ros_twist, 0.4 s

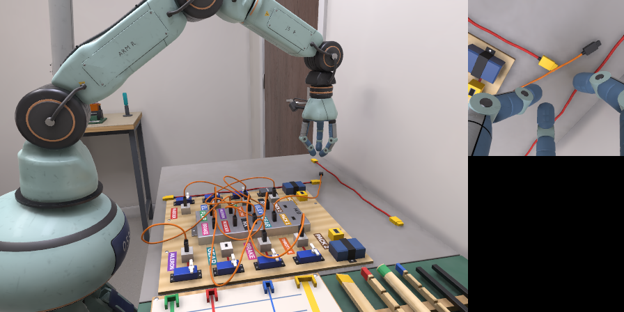R 587 106 103, 0 1 -100, 100 4 0, 27, tips 0 -13 147, 33 19 147, -12 7 147. Base. Camera 227 -670 367, 15 94 -31, 99 -17 -4

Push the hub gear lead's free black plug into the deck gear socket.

twist: {linear: {x: 0.082, y: 0.092, z: -0.105}, angular: {x: 0.00, y: -0.01, z: 0.15}}
gripper: {position: 0.027}
thumb: {thumb_x: 0.000, thumb_y: 0.000, thumb_z: 0.000}
index: {index_x: 0.000, index_y: 0.000, index_z: 0.000}
middle: {middle_x: 0.000, middle_y: 0.000, middle_z: 0.000}
cmd_vel: {linear: {x: 0.000, y: 0.000}, angular: {z: 0.000}}
